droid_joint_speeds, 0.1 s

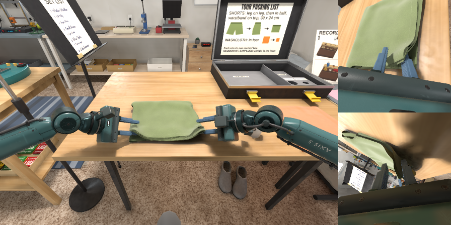R joints 52 56 -59 111 -97 40 -62, 505 -115 820, 43 71 -55, -79 1 -61, 30. L joints 56 59 -66 112 86 -36 -64, 501 124 817, 43 -71 -55, -79 0 -62, 30. Torso joints 248. Base. Head 0 38. Camera 116 0 1188, 79 0 -62, 0 -100 0

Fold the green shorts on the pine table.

[-0.04, 0.18, 0.06, 0.12, 0.14, -0.01, -0.08, 0.73, -0.03, 0.18, 0.06, 0.11, 0.15, 0.00, -0.10, 0.73, 0.000, 0.000, 0.000, 0.00, 0.00, 0.00]
